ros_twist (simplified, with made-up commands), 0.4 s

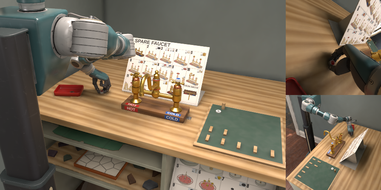R 586 34 877, 0 -1 -100, 59 -80 1, 13, tips 15 32 124, 24 59 125, 6 61 126, -10 43 56, -22 42 51. Base. Camera -636 -498 1512, 87 22 -45, 25 -97 2

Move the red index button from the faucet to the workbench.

twist: {linear: {x: 0.001, y: 0.000, z: -0.012}, angular: {x: 0.00, y: 0.00, z: 0.00}}
gripper: {position: 0.000}
thumb: {thumb_x: 0.000, thumb_y: 0.000, thumb_z: 0.000}
index: {index_x: 0.000, index_y: 0.000, index_z: 0.000}
middle: {middle_x: 0.000, middle_y: 0.000, middle_z: 0.000}
ring: {ring_x: 0.000, ring_y: 0.000, ring_z: 0.000}
little: {little_x: 0.000, little_y: 0.000, little_z: 0.000}
cmd_vel: {linear: {x: 0.000, y: 0.000}, angular: {z: 0.000}}
